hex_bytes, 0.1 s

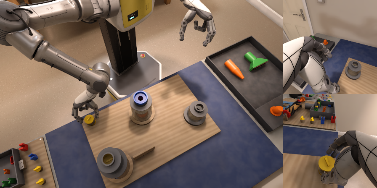R -270 774 285, 9 90 -44, -98 -1 -21, 53, tips 13 16 134, 26 85 135, 7 85 136, -11 44 72. L 182 511 499, -14 87 -48, -96 0 29, 71, tips 11 -7 134, 25 -95 136, 7 -95 135, -11 -43 71. Camera 1626, -3 88 47, 100 3 0

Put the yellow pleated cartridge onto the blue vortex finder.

80180580A8008008007D58008008008008008008008008008007F38078008008008008008004EE800800800800800800800800800800800800
